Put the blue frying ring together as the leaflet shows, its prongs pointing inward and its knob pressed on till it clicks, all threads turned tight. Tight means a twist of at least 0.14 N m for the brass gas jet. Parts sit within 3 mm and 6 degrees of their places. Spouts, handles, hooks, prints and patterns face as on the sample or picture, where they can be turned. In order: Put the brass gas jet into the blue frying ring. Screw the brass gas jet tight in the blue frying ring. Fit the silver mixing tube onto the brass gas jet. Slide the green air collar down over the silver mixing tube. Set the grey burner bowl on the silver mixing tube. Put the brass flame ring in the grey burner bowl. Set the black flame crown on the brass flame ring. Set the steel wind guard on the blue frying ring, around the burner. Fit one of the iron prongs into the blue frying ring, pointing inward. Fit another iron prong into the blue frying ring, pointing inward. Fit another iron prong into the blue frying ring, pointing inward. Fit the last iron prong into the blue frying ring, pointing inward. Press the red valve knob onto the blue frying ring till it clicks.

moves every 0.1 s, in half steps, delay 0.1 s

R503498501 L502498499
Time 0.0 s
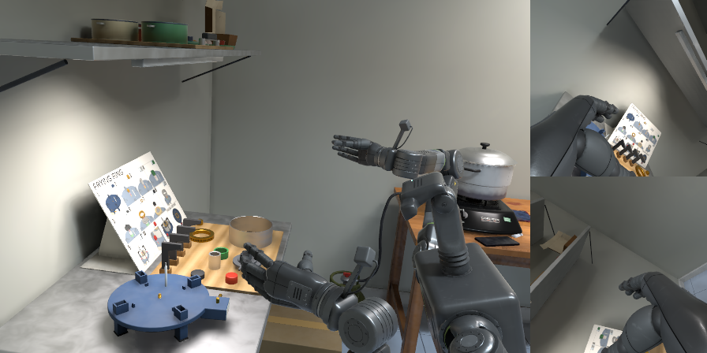C517 R559566573402489517516509598096t515488623i521606624m504606625r487607622l472604602e653585594 L513594437483500599598512517096t515512623i521394624m504394625r487393622l472396602e555675385

R504494501 L504494499
R506486500e512484492 L506484500e508486493
R510476499501500502500e521466487 L506474500501500502500e518474490
R512466498e524452484 L508464499e524466490
R508462497e521444482 L506460500e525460492
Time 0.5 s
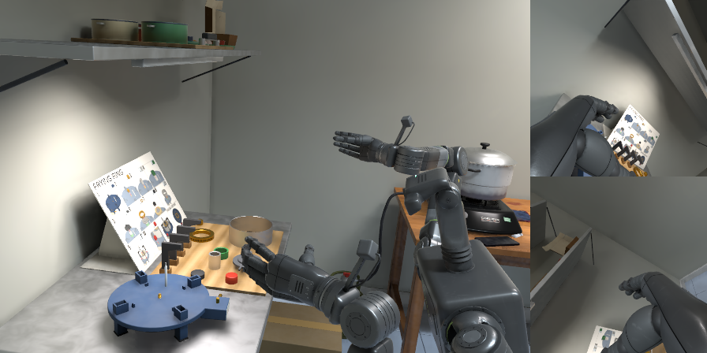C517 R560562573402488517516509598096t515488623i521606624m504606625r487607622l472604602e656582593 L514590437483499599598512517096t515512623i521394624m504394625r487393622l472396602e557672384

R502454499500500500500e521438482 L504452501e523452494
R503446501e521434480 L502446499e521444495
R503448501e518436484 L502448499e520446496
R503450501e516440484 L503450501e518450498
R502456499e513442487 L501456502e518454498
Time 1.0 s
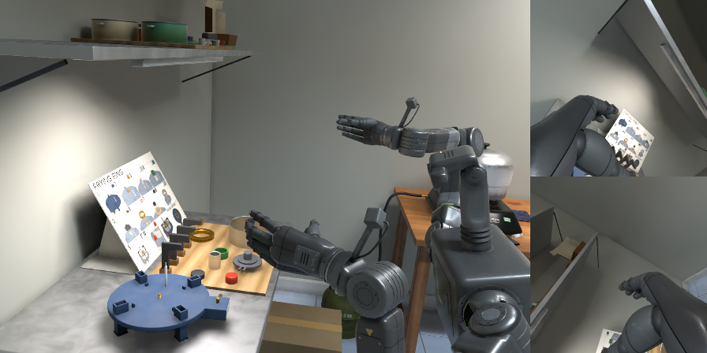C517 R561549573402488517516509598096t515488623i521606624m504606625r487607622l472604602e661565588 L515576437483499599598512517096t515512623i521394624m504394625r487393622l472396602e562658382

R501458502e511444488 L501456502501500502500e519456500
R501460502e511444490 L500460500e517458501
R500460500e509446489 L500460500e515458501
R500460500e508448491 L500460500e515456501
R500460500e508448491 L501462502e515456501
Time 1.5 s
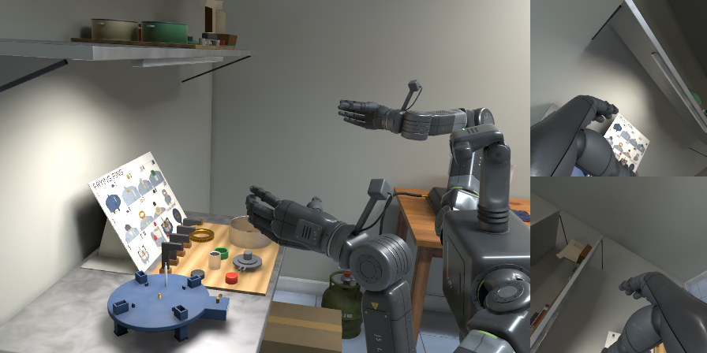C517 R561537573402488517516509598096t515488623i521606624m504606625r487607622l472604602e664550585 L515565437483499599598513517096t515512623i521394624m504394625r487393622l472396602e567646382

R501460502e508448491 L501460502e513456500
R501460502e508448491 L500458500e513454500
R499458503e506448492 L500456500e511452501
R498460501e506448492 L499460503e511456501
R498462501e504450492 L498462501499500498500e511458501
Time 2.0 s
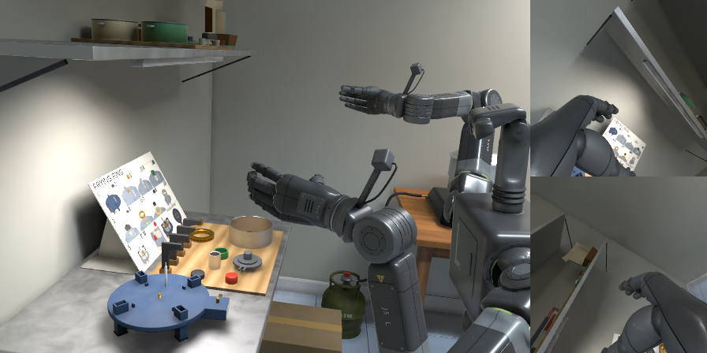C517 R561526573402488517516509598096t515488623i521606624m504606625r487607622l472604602e666536582 L515554437483499599598513517096t515512623i521394624m504394625r487393622l472396602e570634382

R498462501e504452492 L498462501e511456501
R499458503e504452492 L499458503e508456499
R499462503e504452494 L499462503e511458501
R498460501e502452493 L498460501e511458501
R498458501e502450493 L498458501e508454499
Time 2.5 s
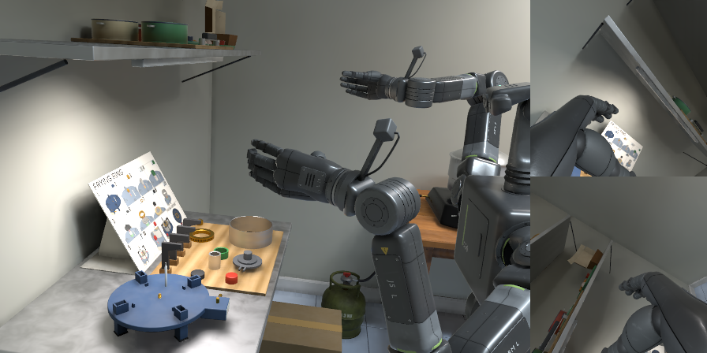C517 R561516573402488517516509598096t515488623i521606624m504606625r487607622l472604602e667523580 L514544437483499599598512517096t515512623i521394624m504394625r487393622l472396602e573623382

R498458501e502452493 L498460501e508456499
R498460501499500498500e502454495 L498462501e508458499
R497460503e502454495 L498460501e506456498
R497460503e502454495 L499458503e506454498
R498464501e501454496 L499464503e506458498
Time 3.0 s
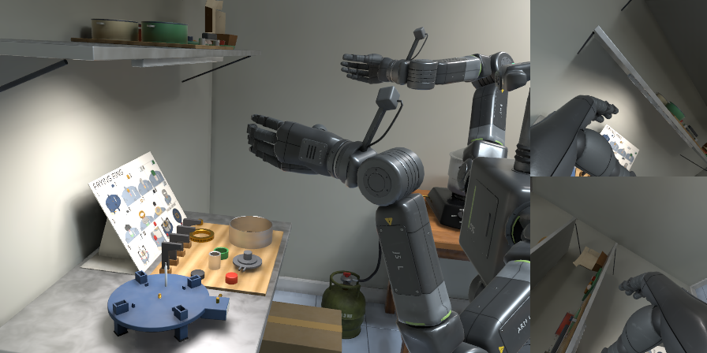C517 R560505573402489517516509598096t515488623i521606624m504606625r487607622l472604602e668509579 L514533437483499599598512517096t515512623i521394624m504394625r487393622l472396602e575611382

R498470501e499454496 L499470503499500498500e510464499
R499482503e499466498 L498480501e509474497
R499490503e499484498 L498490501e505486496
hold
hold
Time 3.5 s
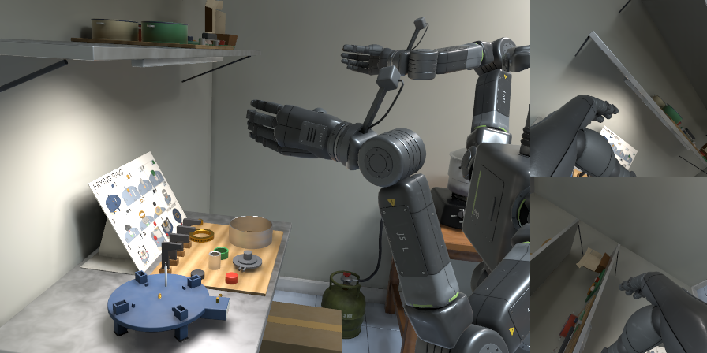C517 R559500573402489517516509598096t515488623i521606624m504606625r487607622l472604602e668500578 L513528437483500599598512517096t515512623i521394624m504394625r487393622l472396602e577603381

hold
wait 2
E500508
E500531
E499564
E499596
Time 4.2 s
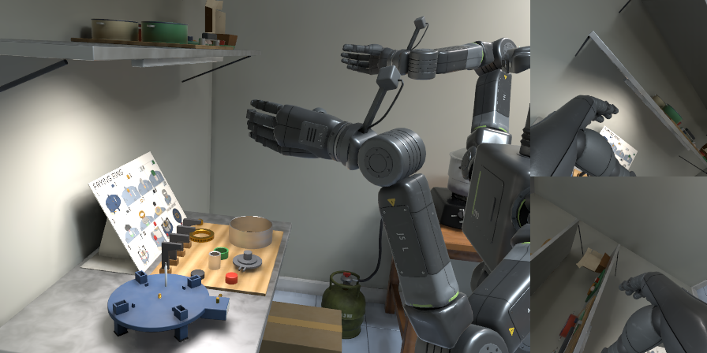C517 R560500573402489517516509598096t515488623i521606624m504606625r487607622l472604602e668500578 L513528437483500599598512517096t515512623i521394624m504394625r487393622l472396602e577603381

E499616
E499619
E499603
E499572
hold
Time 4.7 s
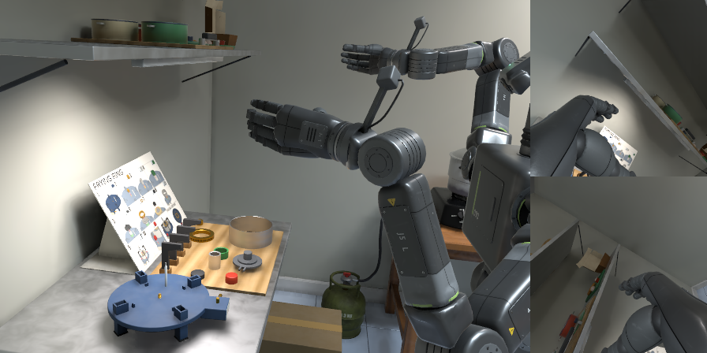C517 R560500573402489517516509598096t515488623i521606624m504606625r487607622l472604602e668500578 L513528437483499599598512517096t515512623i521394624m504394625r487393622l472396602e577603381

hold
hold
hold
hold
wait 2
L502500499498498501500
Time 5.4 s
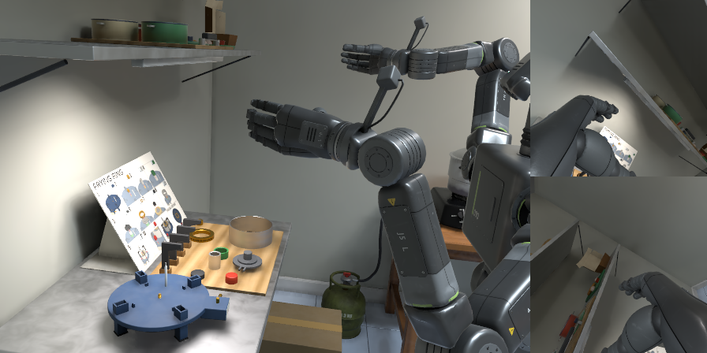C517 R560500573402489517516509598096t515488623i521606624m504606625r487607622l472604602e668500578 L514528437483499599598512517096t515512623i521394624m504394625r487393622l472396602e577603381

L503510490492496501500
L508528474484492502500
L515548459472486504500
L524564447460484506500
L534574439447482506500
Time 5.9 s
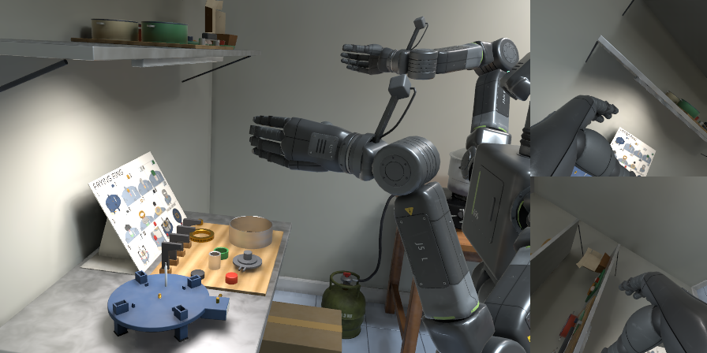C517 R559500573402489517516509598096t515488623i521606624m504606625r487607622l472604602e668500578 L515536431475515596596517522096t515512623i521394624m504394625r487393622l472396602e582604376

L543580436436482504500
L552580442427486502500
L557574450422492500500
L559570458416496498500e577450441
L558562467416500496500e574436444
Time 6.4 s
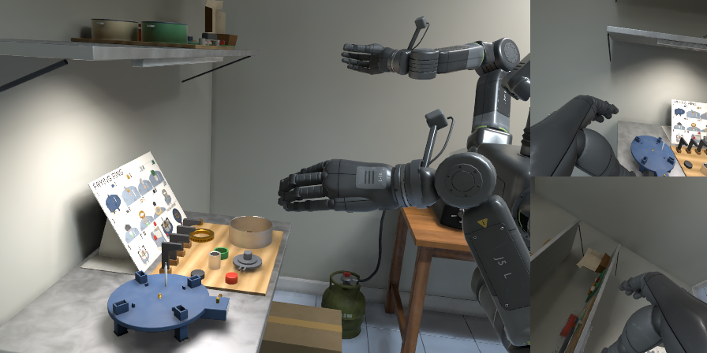C517 R560499573402489517516509598096t515488623i521606624m504606625r487607622l472604602e668500578 L528559413463567565592534518096t515512623i521394624m504394625r487393622l472396602e603600358

L555552476420504494500e559430456
L547540483432508492500e544436468
L538532489442510493500e534440477
L528522494455508493500
L516512498471506495500
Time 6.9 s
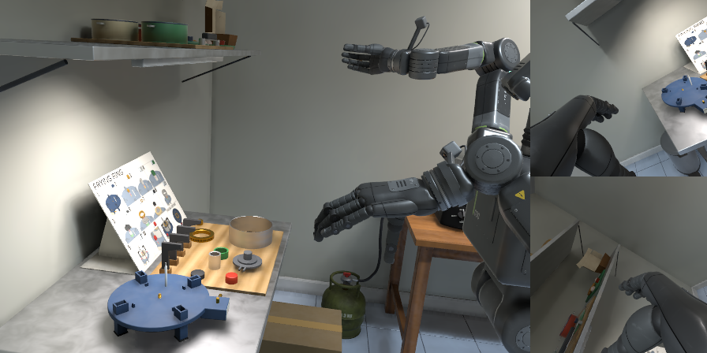C517 R560499573402489517516509598096t515488623i521606624m504606625r487607622l472604602e668500578 L542573405469594513594532490096t515512623i521394624m504394625r487393622l472396602e617584348

L506504500487504498500
hold
hold
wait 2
L497498503
L496498506
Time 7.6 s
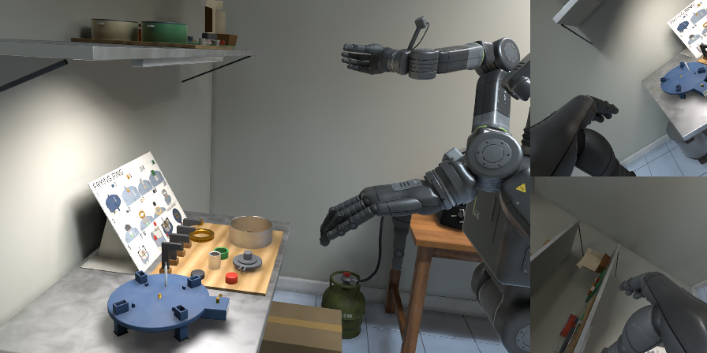C517 R560499573402489517516509598096t515488623i521606624m504606625r487607622l472604602e668500578 L544574404470595504594530485096t515512623i521394624m504394625r487393622l472396602e618581347

hold
hold
hold
R497502503
R497506503497498499500
R493512505494498496500
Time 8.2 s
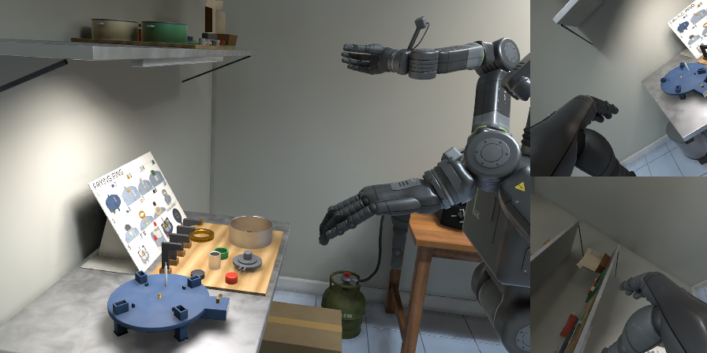C517 R560499573402489517516509598096t515488623i521606624m504606625r487607622l472604602e668500578 L543574405470595505594530486096t515512623i521394624m504394625r487393622l472396602e619580347

R491520505491496493500
R489530506486494490500
R489538504480492486500e503508514
R488544502478488485500e503510514
R487552500475486483500e503514520
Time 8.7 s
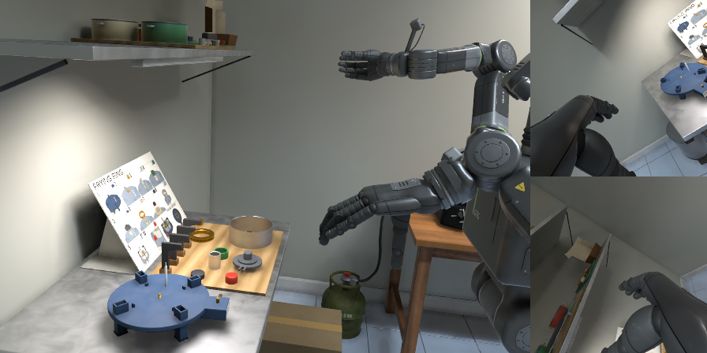C517 R558506573401498513512518598096t515488623i521606624m504606625r487607622l472604602e667502580 L543574405470595505594530486096t515512623i521394624m504394625r487393622l472396602e619580347

R488558496472484480500e500516523
R487562488467482480500e499518526
R489564481463480479500e497522529
R490566472459476480500e499526532
R494562464454474482500e499528534
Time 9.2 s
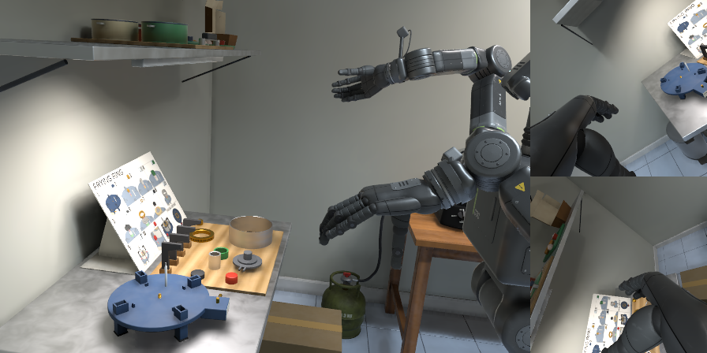C517 R555523569401516495503544590096t515488623i521606624m504606625r487607622l472604602e667506587 L543574405470595505594530485096t515512623i521394624m504394625r487393622l472396602e619580347

R497558455449472482500e499532534
R500548447448470484500e497536535
R504536439443468488500e498538537
R507522434438468492500e499540539
R510506433435470495500e497544539
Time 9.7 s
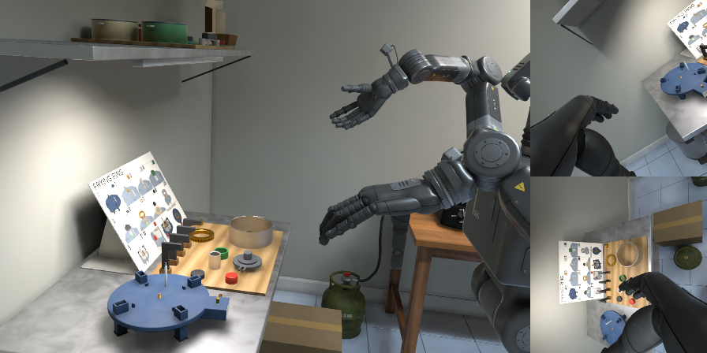C517 R556537554410519461491580559096t515488623i521606624m504606625r487607622l472604602e667515596 L543574405470595505594530486096t515512623i521394624m504394625r487393622l472396602e619580347

R512490437431470497500e494550538
R512472443428472500500e494552538
R510458456425478503500e494556536
R509444471424482506500e494558536
R507434489422486506500e493562534
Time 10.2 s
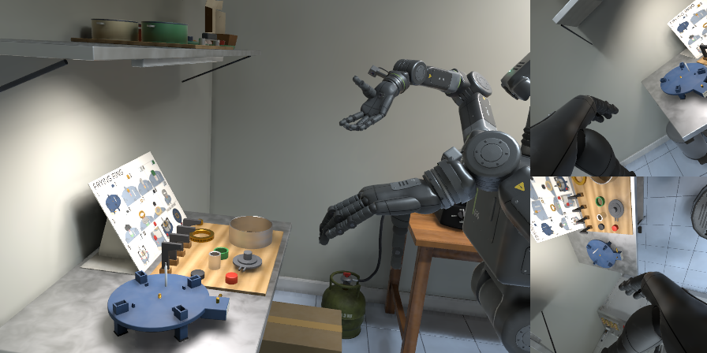C517 R560531537423484438484599494096t515488623i521606624m504606625r487607622l472604602e666527605 L543574405470595504594530485096t515512623i521394624m504394625r487393622l472396602e619580347

R501428510420492507500e494562532
R497430533419498505500e494566530
R491436552418504501500e492566526
R485448571418508497500e491568522
R477466586421512492500e493572522
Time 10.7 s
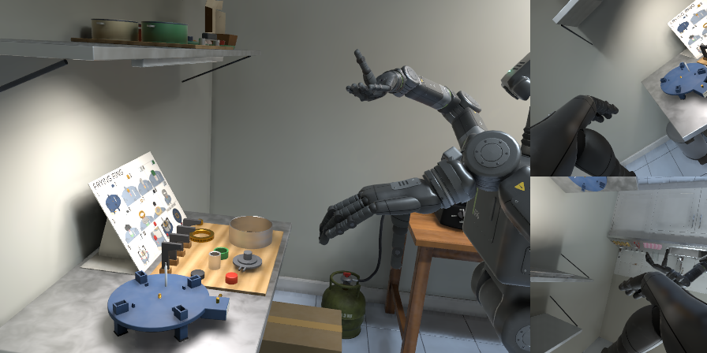C517 R560511542428441464481567428096t515488623i521606624m504606625r487607622l472604602e665543613 L543574405470595505594530486096t515512623i521394624m504394625r487393622l472396602e619580347

R474486594423514487500e491572518
R469508598428516481500
R466532597429516474500
R467552592432514469500
R468572579436512463500
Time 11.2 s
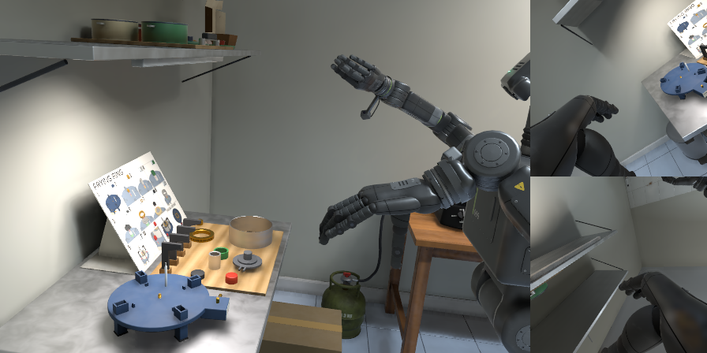C517 R553510569418446517474509404096t515488623i521606624m504606625r487607622l472604602e663561618 L543574405470595504594530485096t515512623i521394624m504394625r487393622l472396602e619580347

R468590566440508457500
R472612554440504451500
R478630540440502445500e494572494
R485650522438500437500e488578489
R494658506437498435500e488580485
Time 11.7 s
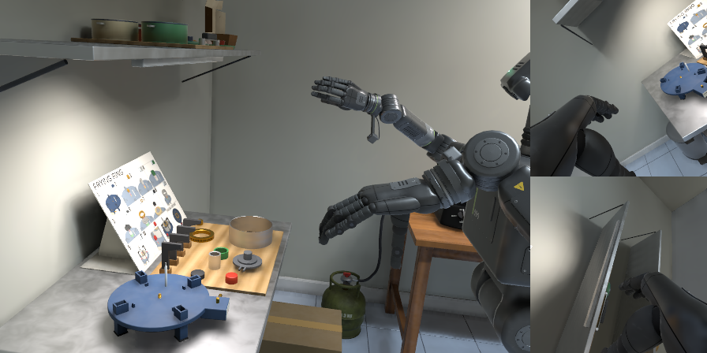C517 R545539587408501540462469413096t515488623i521606624m504606625r487607622l472604602e660580617 L543574405470595505594530486096t515512623i521394624m504394625r487393622l472396602e619580347

R503650497440500438500e487574481
R510636492445506441500e487566481
R516622490453510444500e484558480
R518610491459514449500e486552479
R519598493463518454500e486546479
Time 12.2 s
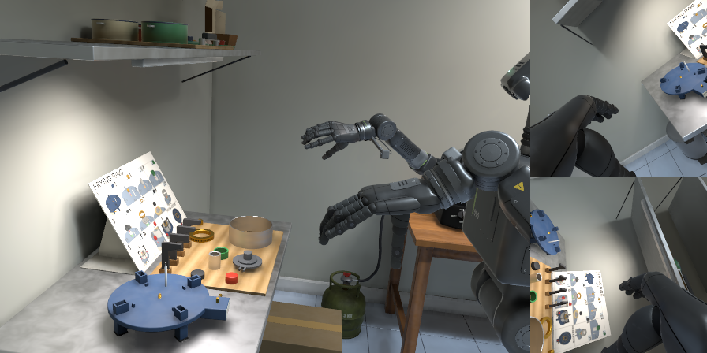C517 R547580586429566523438455436096t515488623i521606624m504606625r487607622l472604602e657600612 L543574405470595504594530485096t515512623i521394624m504394625r487393622l472396602e619580347

R520586495466522457500e487540481
R520576495469524460500e485536482
R520564495473524465500e488532483
R518556496477522470500e490528482
R516548497483520474500e490524484
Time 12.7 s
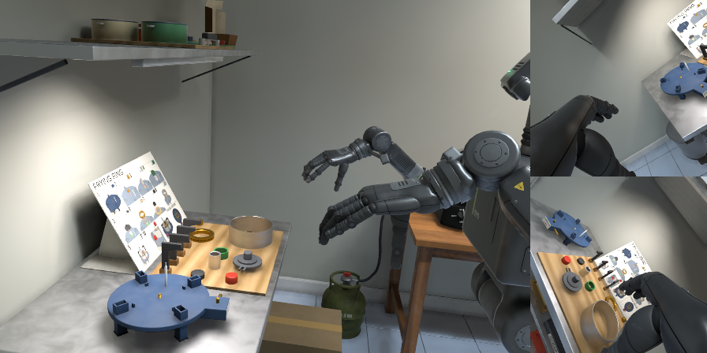C517 R554604584463592508412468464096t515488623i521606624m504606625r487607622l472604602e653612607 L543574405470595504594530485096t515512623i521394624m504394625r487393622l472396602e619580347

R514540497486518477500e491520486
R513532495487516481500e492516490
R509524497490512484500e493512492
R506518498494510489500e495508493
R504510501495506493500e499504496
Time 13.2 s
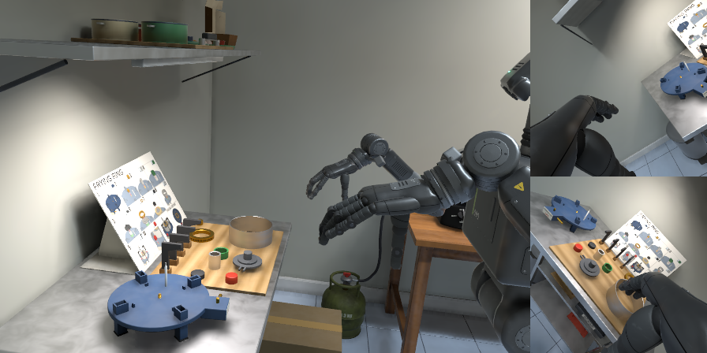C517 R559615582482598499403482482096t515488623i521606624m504606625r487607622l472604602e651617603 L543574405470595504594530485096t515512623i521394624m504394625r487393622l472396602e619580347

Re499504498
R500500500
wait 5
R498498501
hold
hold
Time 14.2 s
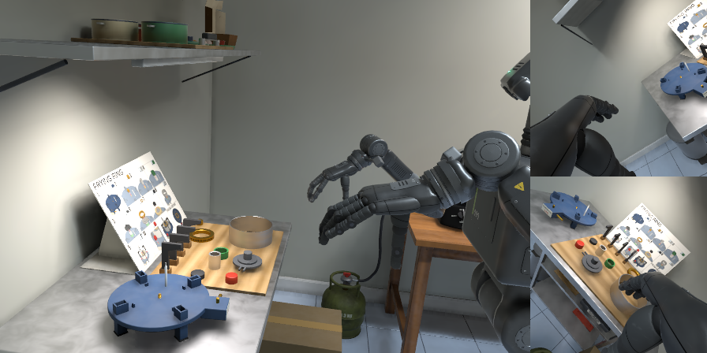C517 R559616582485599498402485485096t515488623i521606624m504606625r487607622l472604602e651618603 L543574405470595504594530485096t515512623i521394624m504394625r487393622l472396602e619580347

hold
B503501500
B511502500
R496500501 B523504500
B535506500
B545508499
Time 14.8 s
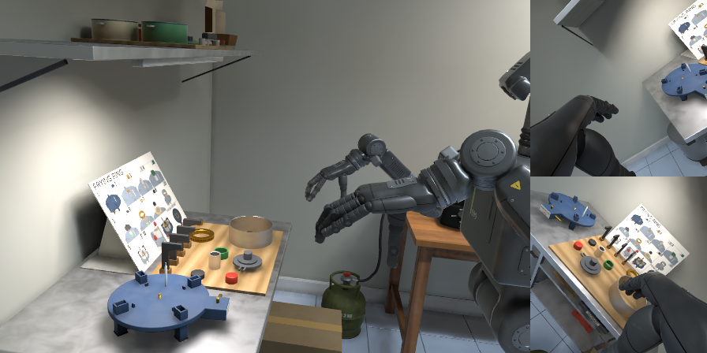C517 R556616582485599498402484485096t515488623i521606624m504606625r487607622l472604602e646618603 L540573405470595504594531485096t515512623i521394624m504394625r487393622l472396602e614580347

B553509499
B558510499
B561511500
B561511499
B558511499
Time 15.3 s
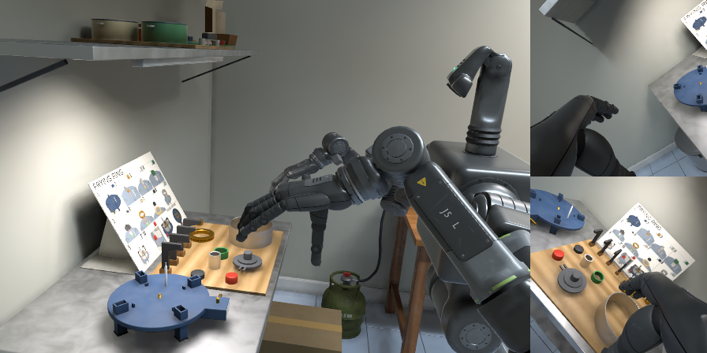C517 R526616582485599498402485485096t515488623i521606624m504606625r487607622l472604602e617618602 L509574405470595505594530485096t515512623i521394624m504394625r487393622l472396602e585580346

B552510499
B546508500
B536506500
B525504500
B512502500
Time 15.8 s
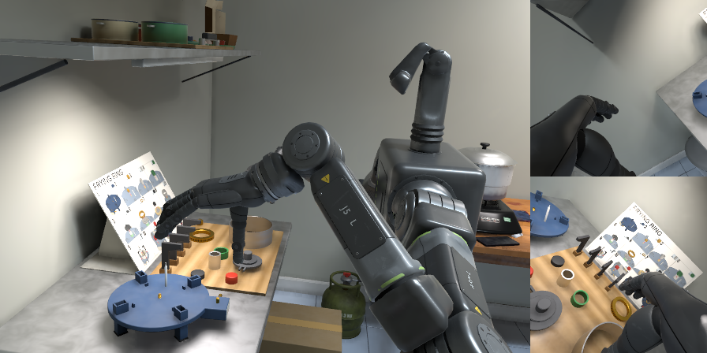C517 R498617581486599498402485485096t515488623i521606624m504606625r487607622l472604602e590618601 L481574404471596505594529485096t515512623i521394624m504394625r487393622l472396602e557580345

hold
hold
hold
hold
hold
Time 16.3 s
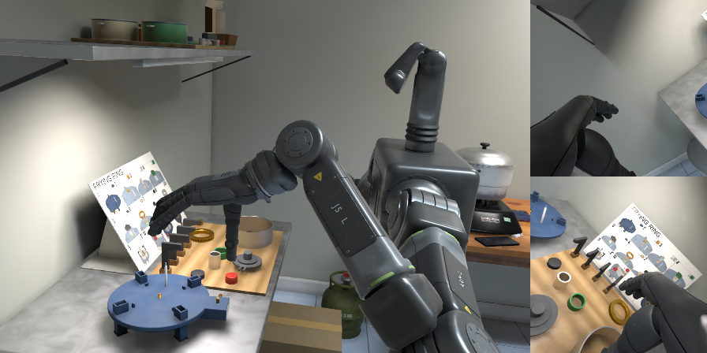C517 R497616581485599498402485485096t515488623i521606624m504606625r487607622l472604602e587618601 L480573404470595505594530485096t515512623i521394624m504394625r487393622l472396602e554580345

hold
hold
hold
hold
Rm500498500
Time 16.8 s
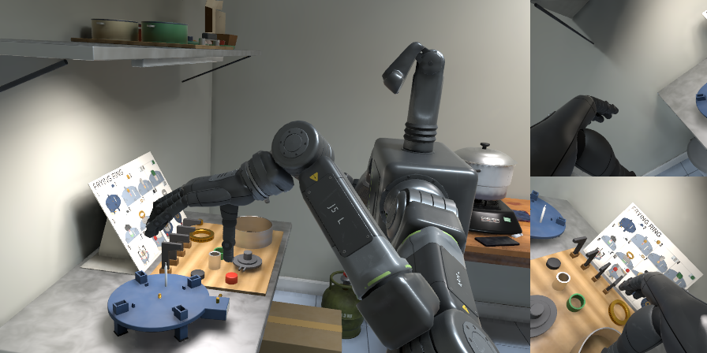C517 R496616581485599498402485485096t515488623i521606624m504606625r487607622l472604602e587618601 L479574404470595505594530485096t515512623i521394624m504394625r487393622l472396602e554580345

Ri498500500m500481499r500489501l500498501
Ri496500500m500456485r500458494l502476507
Ri495500500m502446462r502437467l506446496
Rm502461457r503451448l507440468
Ri498500500m502484470r502479458l505463455
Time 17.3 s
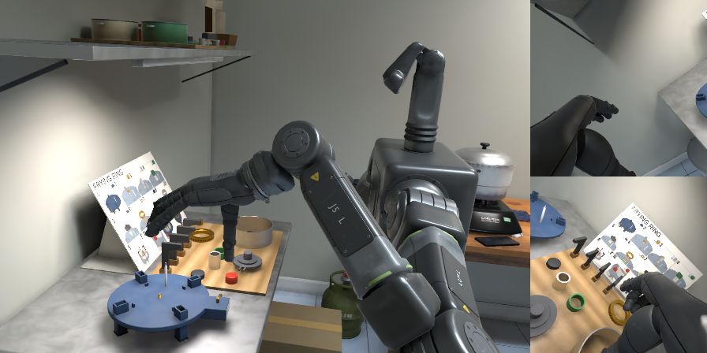C517 R496616581485599498402485485080t515488623i517606624m504560608r488560612l474575609e587618601 L479574404470595505594530485096t515512623i521394624m504394625r487393622l472396602e554580345

Rl501490466
Rm500499494
Ri500499500m500500496r500501495l500501494
R492504507500502500500t500506502i500494502
R483510519503506501500t500511501i500489501l501501498
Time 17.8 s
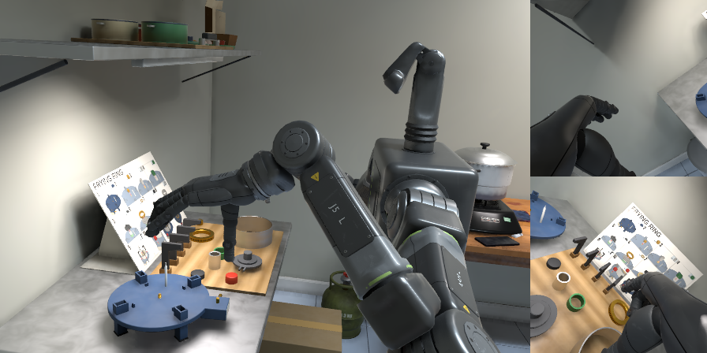C517 R496616581485599498402485485071t515488623i515605624m506544576r490540569l478538562e587618601 L479574404470595505594530485096t515512623i521394624m504394625r487393622l472396602e554580345

R469520532504512505500t500511501i500485501
R455528546505518509500t500511500i500489500
R446536557506526511500t500511500i500490500
R440540564508532510500t500511500i500489500
R438540565505534509500t500511500i500489500
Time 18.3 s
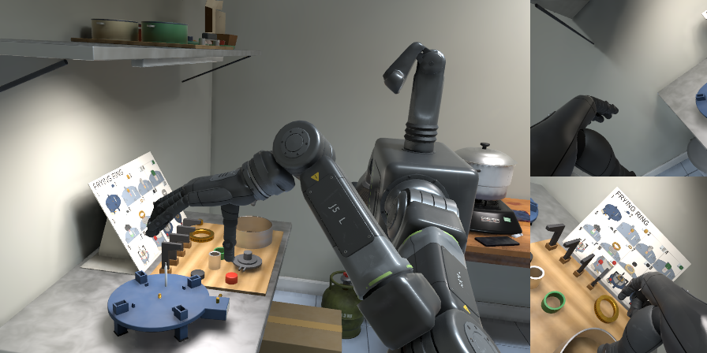C517 R486622591480598503402480498046t515504625i515587626m506544575r490540566l479539560e585620599 L479574404470595505594530485096t515512623i521394624m504394625r487393622l472396602e554580345

R436540565503536508500t500510500i500496500
R438540565499536503500t500503500i500499500
R439538562495536498500t500512498i501485497m500500498r500500499l500500499
R440536559492536494500t500500499i500497500m500499500r500499500l500499500
R440536559490534491500t500505499i500495499r500499500l500499500
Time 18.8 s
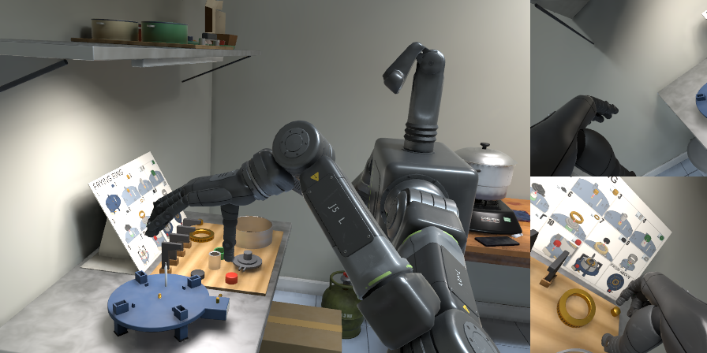C517 R470633608480597510407478529026t515518624i516574625m506544574r490540566l479539559e573625593 L479574404470595505594530485096t515512623i521394624m504394625r487393622l472396602e554580345

R440538559489532487500t500498501i499505501m500500501r500500501l500500501
R441540561488530485500r500501500
R445540560488528485500
R448542557488524485500
R460538542492518488500
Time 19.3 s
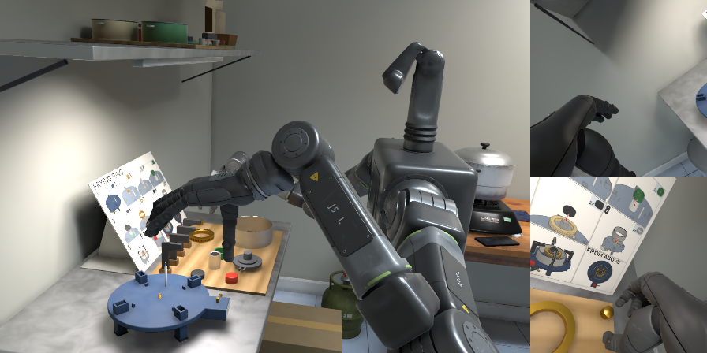C517 R455644624494600503417493556024t515519625i515574625m506543574r490540566l478539560e551618588 L479574404470595505594530485096t515512623i521394624m504394625r487393622l472396602e554580345

R475532526498510494500
R489520512
R499508504500502500500
hold
hold
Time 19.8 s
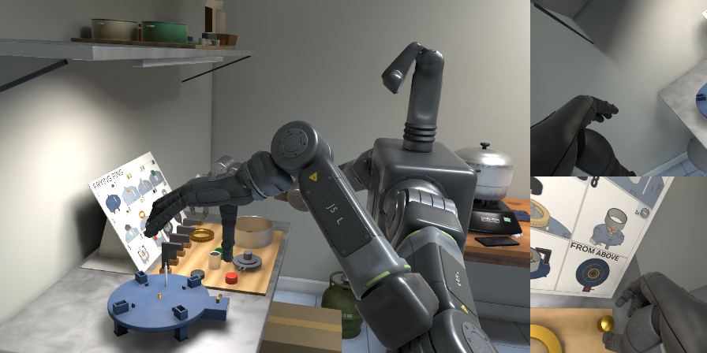C517 R449652630500600500422500563025t515519625i515574625m506543574r490541566l478539560e540611585 L478574404471595505594530485096t515512623i521394624m504394625r487393622l472396602e554580345

R500498500
hold
R502500499t500504500i500496500
R502510499t500506500i500495500
R503522501t500506500i500495500
